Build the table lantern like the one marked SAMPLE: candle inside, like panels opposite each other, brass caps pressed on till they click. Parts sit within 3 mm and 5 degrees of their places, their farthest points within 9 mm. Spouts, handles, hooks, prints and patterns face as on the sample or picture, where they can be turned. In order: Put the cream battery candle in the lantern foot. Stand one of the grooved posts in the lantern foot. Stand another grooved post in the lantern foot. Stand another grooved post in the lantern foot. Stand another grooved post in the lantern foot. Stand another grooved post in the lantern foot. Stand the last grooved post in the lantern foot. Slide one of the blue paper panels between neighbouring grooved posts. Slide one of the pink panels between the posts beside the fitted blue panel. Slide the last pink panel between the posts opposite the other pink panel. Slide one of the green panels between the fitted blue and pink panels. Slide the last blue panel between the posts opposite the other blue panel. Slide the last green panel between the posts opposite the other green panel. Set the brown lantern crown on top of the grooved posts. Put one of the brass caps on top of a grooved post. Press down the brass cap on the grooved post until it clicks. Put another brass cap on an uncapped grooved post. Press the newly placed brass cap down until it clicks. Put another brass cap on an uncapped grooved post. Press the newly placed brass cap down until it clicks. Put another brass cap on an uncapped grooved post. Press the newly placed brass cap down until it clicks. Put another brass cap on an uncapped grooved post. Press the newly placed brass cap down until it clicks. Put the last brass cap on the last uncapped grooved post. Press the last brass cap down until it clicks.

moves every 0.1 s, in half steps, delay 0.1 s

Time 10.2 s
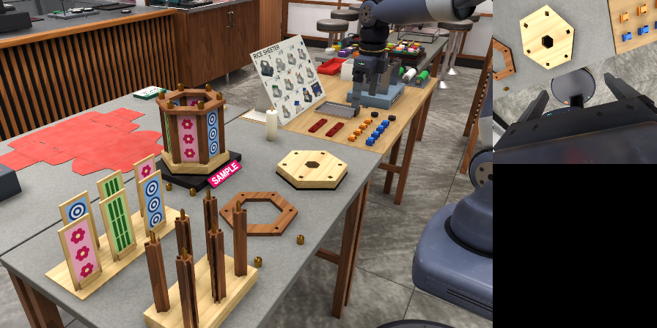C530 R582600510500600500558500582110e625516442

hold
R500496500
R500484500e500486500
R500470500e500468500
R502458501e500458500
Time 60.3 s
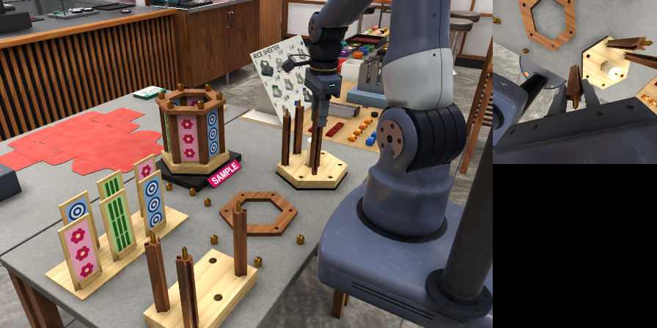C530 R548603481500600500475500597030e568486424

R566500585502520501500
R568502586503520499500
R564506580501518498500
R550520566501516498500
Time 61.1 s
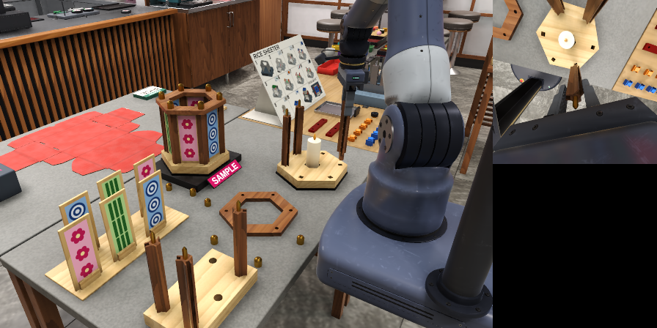C530 R571609511500600500498500600030e573495447

R501508498
R501502498
hold
hold
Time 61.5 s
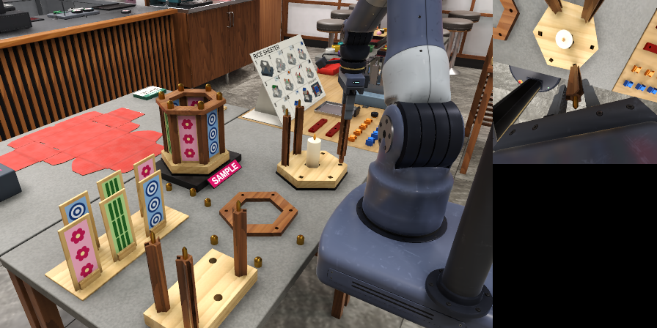C530 R571611511500600501498499600030e574496448

R498498499
hold
R496498499
R497498497
hold
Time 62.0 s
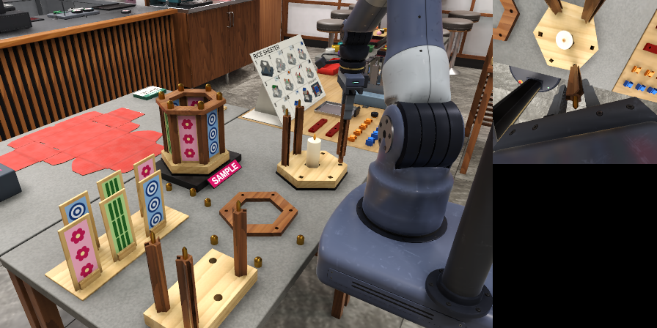C530 R570611511500600501498499600030e573496448

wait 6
R501500498
hold
hold
hold
R500504500
R500510500499502502500
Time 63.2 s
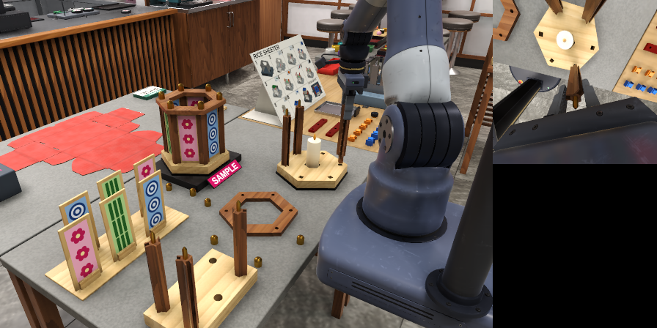C530 R570611510500600501498499600030e573496448

R499512497
R499512497499500502500
R501516498
R501526498
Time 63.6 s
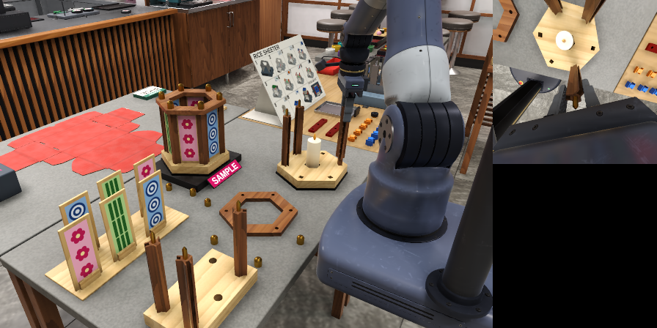C530 R570613511499600500499500600030e573496449

R499538497
R499546497
R501544498
R501542498
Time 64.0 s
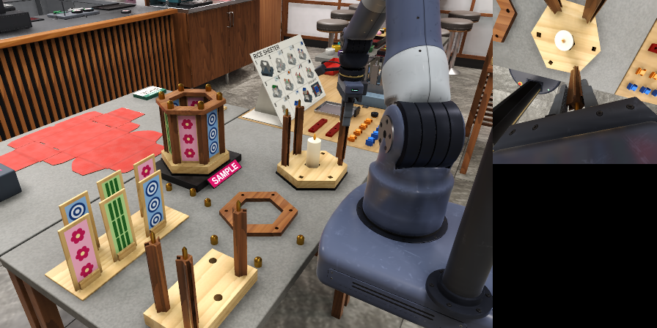C530 R570617511499600501499499600027e573498451

R501534498
hold
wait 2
R501514498
R501506498
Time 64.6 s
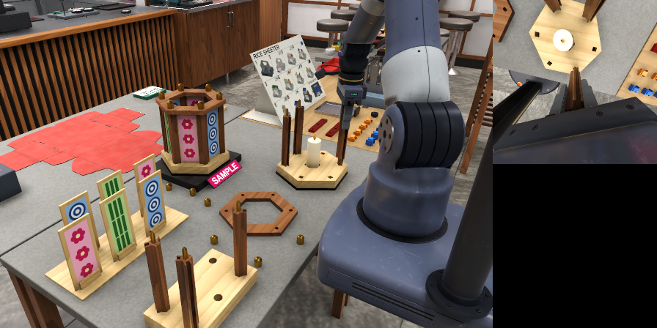C530 R570619511498600501499499600026e573499453

R501498498
R501490498
R501488498500508500500
R501492498500514500500
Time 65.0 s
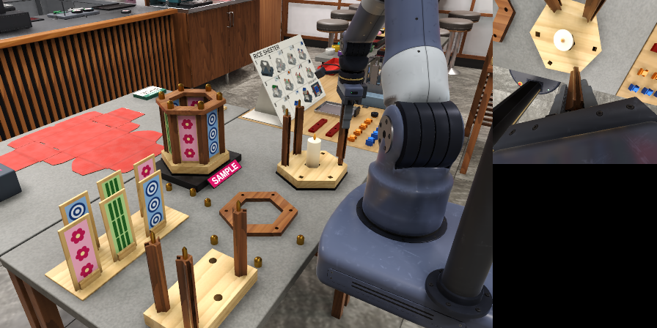C530 R570618511499600500500500600026e574499452

R501498498500518500500
R498500499500520500500
R498500499500524500500
R500500500500532500500
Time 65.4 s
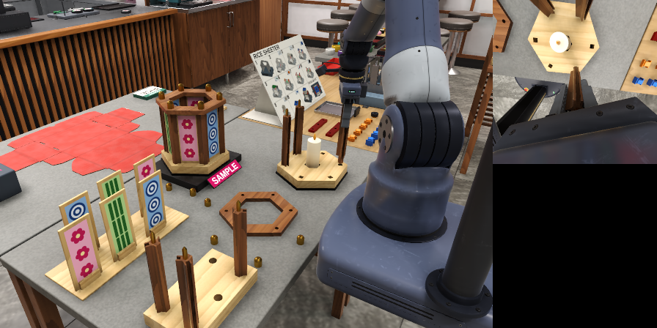C530 R570618511498600500514500599026e574498452

R501498498500536500500
R499498497498536499500
R498498499498536499500
R500500500500534500500
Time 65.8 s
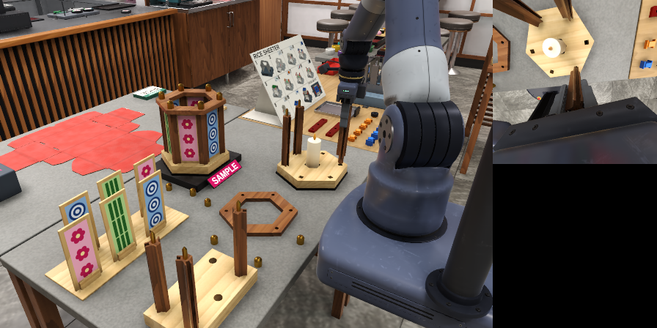C530 R570617510499600500539501592026e573498452

R500500500500528500500
R501498498500522500500
R500498500500518500500
R500498500500516500500
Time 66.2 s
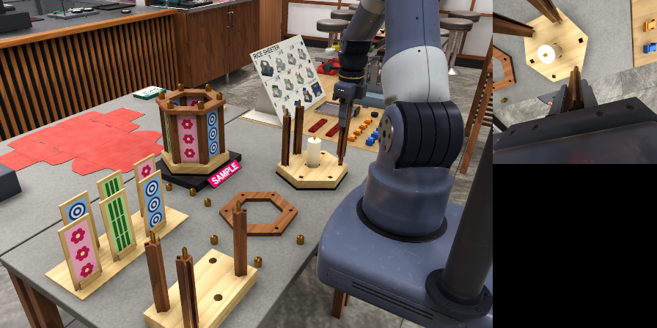C530 R570617511499600500557501582026e573498452

R499500497500510500500
R499500497
hold
hold
R500504500501502498500
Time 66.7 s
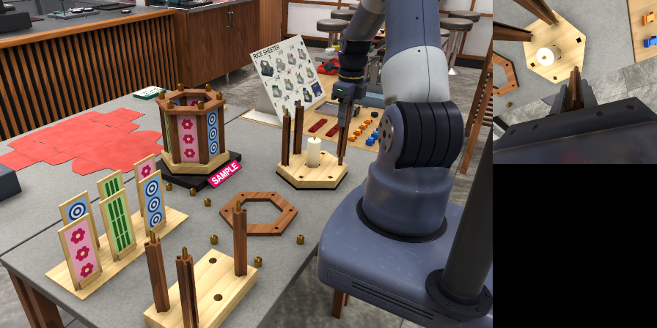C530 R570617511498600500562501579026e573498452

R500508500501502496500
R500510500
R501512498
R501514498
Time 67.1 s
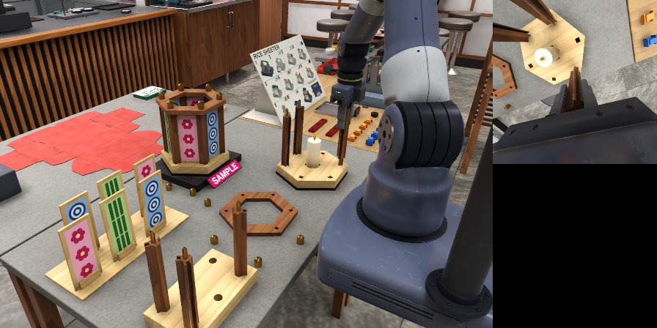C530 R570619511500600501563499578026e573499453

R501520498
R500528500
R501534498
R501534498
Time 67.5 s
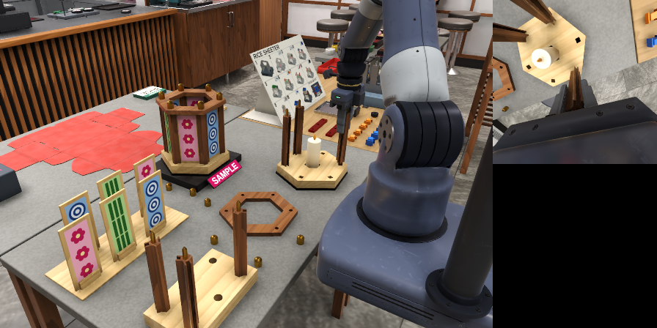C530 R570623511500600501563499578026e573500455

R501528498
R501520498
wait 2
R501510498
R501502498500500500518
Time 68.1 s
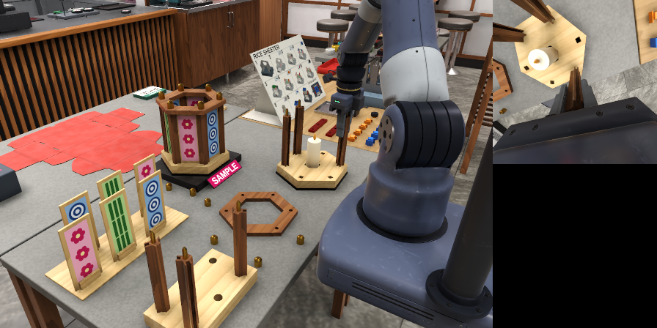C530 R570625511500600501563499578026e573502457

R501500498
R500498500
hold
hold
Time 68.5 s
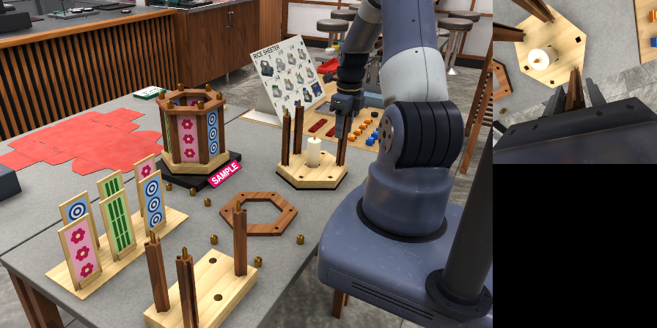C530 R570626511500600501563500578044e573502456

hold
R500482500
R500462500
R501432498
R499408497
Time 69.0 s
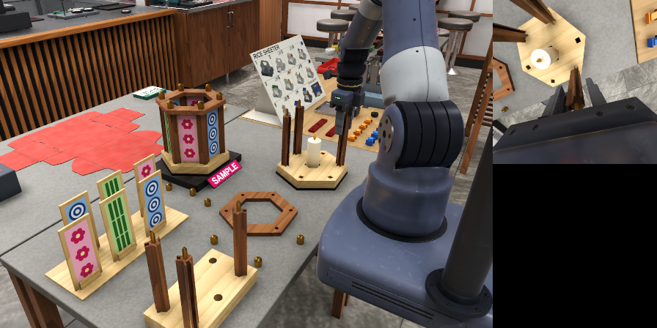C530 R570622511500600501563499578044e573500454

R496396494
R492402488500500500506
R478428473
R465458452498498499500
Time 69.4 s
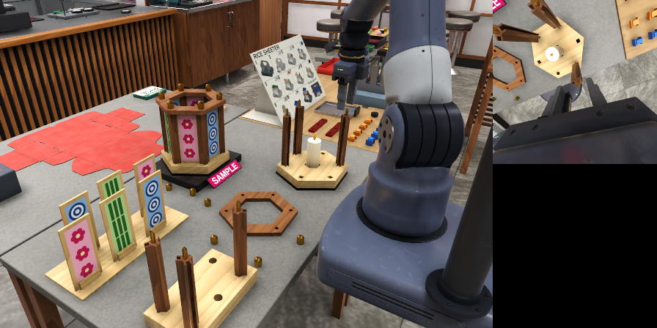C530 R569601510500600501563499578049e573492441

R448482433
R438496421500498500500
R433502412500498500500
R435504413
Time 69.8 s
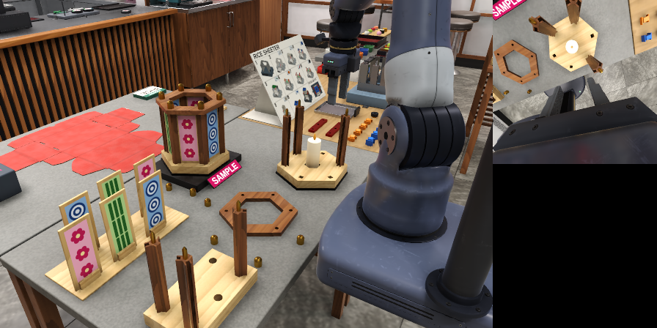C530 R559595496500600501561499579050e571487428

R433504412500498500500
R433504412
R434502415499498502500
R434502415497496501500
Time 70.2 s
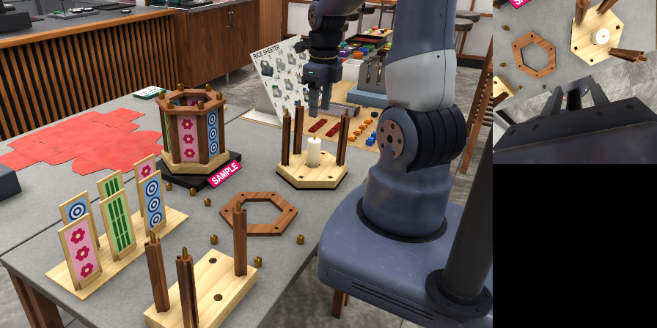C530 R544596477501600502561498580050e569484416

R432504414
R431504412
R434502415499498502500
R432502414499496502500
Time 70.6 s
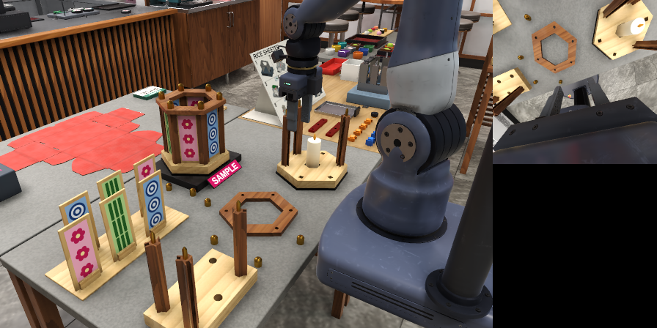C530 R529597458501600501559499581050e569483408

R432504414
R431504416
R431504416500498500500
R432502414
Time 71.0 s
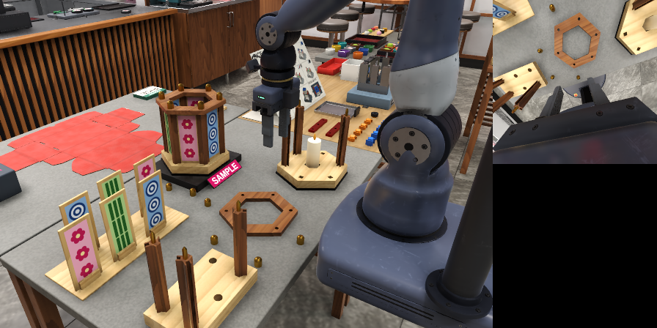C530 R515597439500600501558499582050e568483405

R430502414497496501500
R431504416
R429504415497498501500
R430502414499498502500
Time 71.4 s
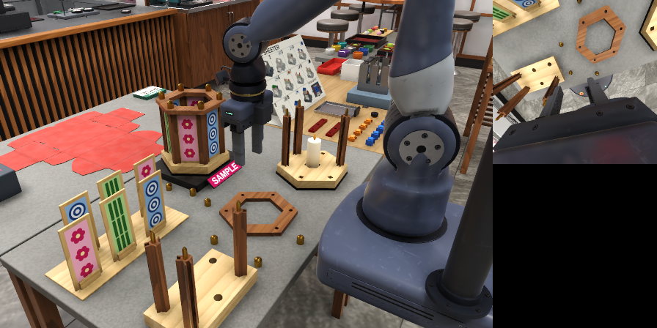C530 R500598421501600501556499583050e561483404

R432502414499498502500
R430504414
R429504415497498501500
R429504415497496501500
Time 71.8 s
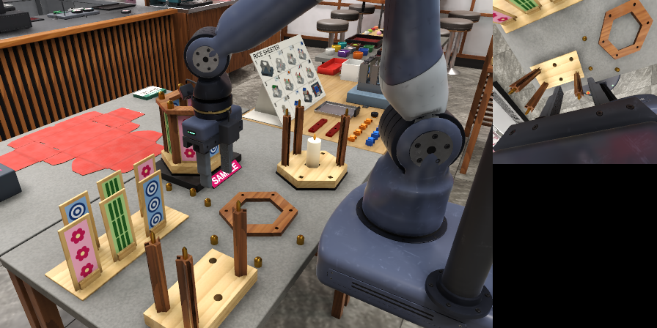C530 R486599402500600501555499584050e550486400

R431504416
R433504417500498500500
R442506427500498500500
R451510438
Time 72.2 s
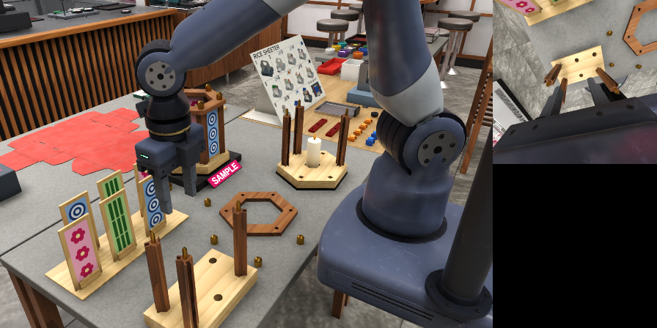C530 R471600383500600501553499585050e538491394

R468514460
R484514479
R494510493
R498508499
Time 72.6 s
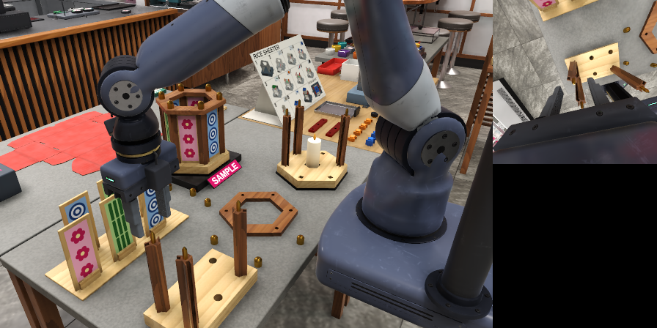C530 R463602373500600501553499585050e530495389

hold
hold
hold
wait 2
R505498504
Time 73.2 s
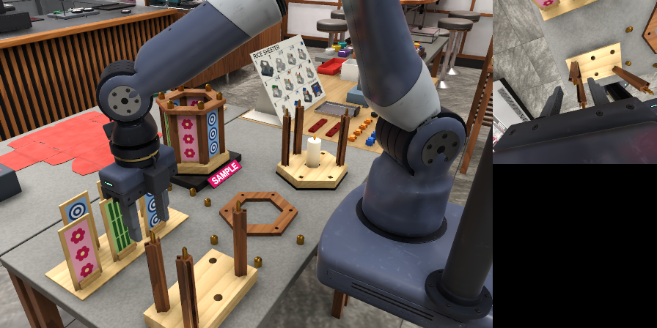C530 R463604373500600501553499585050e529496389

hold
hold
hold
R502510501499498502500
R501524503
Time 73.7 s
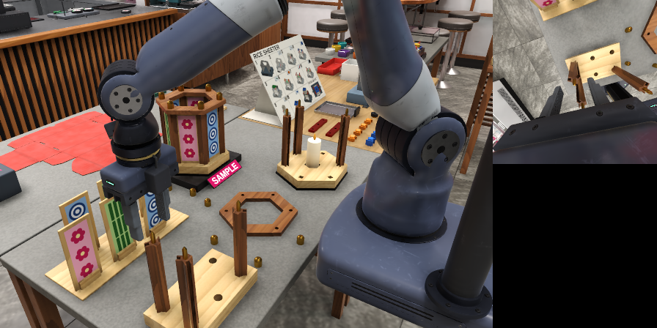C530 R463603373500600501553499585050e530495389

R501542503
R501554503497498501500
R501552503
R503544503
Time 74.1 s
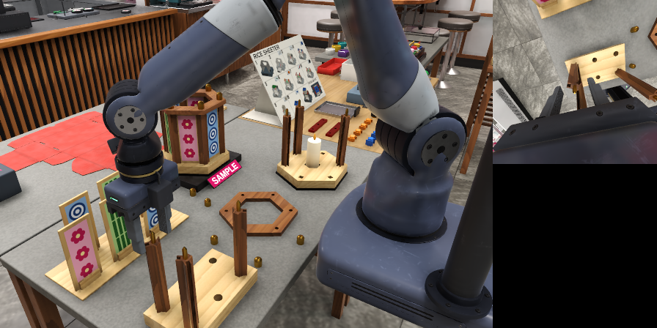C530 R463612373499600500551500586050e526498388

R502530501
R502518501
hold
hold
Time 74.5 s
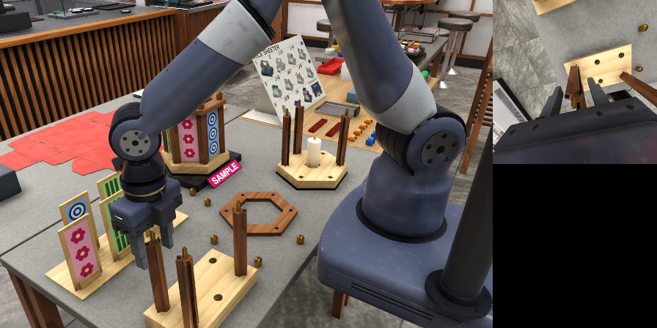C530 R463619374499600499551501586050e522501388

R502498501500500500460
R502498501500500500460
R502500501500500500460
R502500501500500500463
